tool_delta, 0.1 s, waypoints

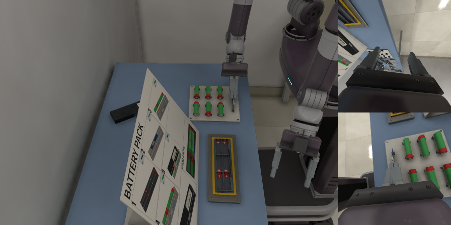R 211 861 961, -7 73 -68, -100 -1 8, 0. L 297 772 524, -25 77 -59, 92 0 -39, 78. Camera 896, -3 70 71, 100 4 0

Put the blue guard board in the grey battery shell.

R505499494501499501499 L501500499500501500500
